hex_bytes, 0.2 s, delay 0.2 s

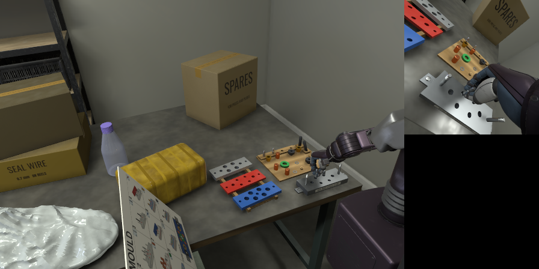R 373 691 823, 0 100 1, -34 -1 94, 1, tips 12 32 104, 20 45 106, 5 48 105, -8 35 49, -18 34 44. Base. Camera 741, -4 52 85, 100 7 0

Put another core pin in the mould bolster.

8087FD80F7CF802802FFF8008008008008008007FF7ED802800800800800800800800800800
